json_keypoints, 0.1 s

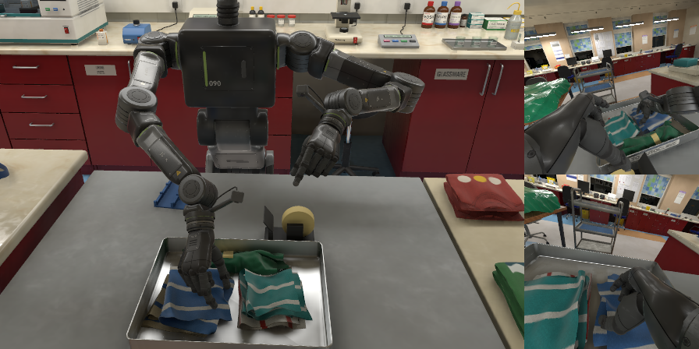R 715 26 829, 23 38 -89, 94 -32 10, 32, tips 15 14 124, 15 79 126, 6 43 74, -10 40 66, -21 39 59. L 536 189 1011, 29 -53 -80, -94 0 -34, 72, tips 15 12 123, 15 -105 124, 6 -44 74, -10 -40 66, -21 -39 60. Base. Camera 1395 132 1520, -86 -2 -51, -2 100 0
{"right": {"points": [687.7, -19.7, 936.7, 690.8, 34.8, 826.7, 739.6, 17.9, 832.0], "thumb": [15.0, 14.3, 124.5], "index": [15.4, 79.2, 125.7], "middle": [6.2, 43.4, 74.0], "ring": [-10.1, 40.2, 66.0], "little": [-21.1, 39.4, 59.4]}, "left": {"points": [501.7, 252.4, 1106.9, 492.9, 188.7, 995.7, 579.1, 188.7, 1026.6], "thumb": [14.9, 12.2, 123.0], "index": [14.9, -105.3, 123.6], "middle": [5.8, -43.5, 74.2], "ring": [-9.8, -40.3, 66.3], "little": [-20.9, -38.7, 60.0]}, "base": [0.0, 0.0, 0.000]}

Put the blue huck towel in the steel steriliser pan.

{"right": {"points": [687.6, -20.8, 932.2, 690.6, 33.9, 822.3, 739.6, 16.9, 827.6], "thumb": [15.1, 14.9, 124.4], "index": [15.4, 78.5, 125.7], "middle": [6.2, 43.5, 73.4], "ring": [-10.2, 40.2, 65.8], "little": [-21.5, 39.5, 58.6]}, "left": {"points": [501.7, 252.3, 1106.9, 492.9, 188.6, 995.7, 579.1, 188.6, 1026.6], "thumb": [15.0, 11.8, 123.3], "index": [15.0, -105.5, 123.5], "middle": [5.8, -43.4, 74.2], "ring": [-9.9, -40.3, 66.2], "little": [-20.7, -38.6, 60.0]}, "base": [-0.1, 0.2, 0.000]}
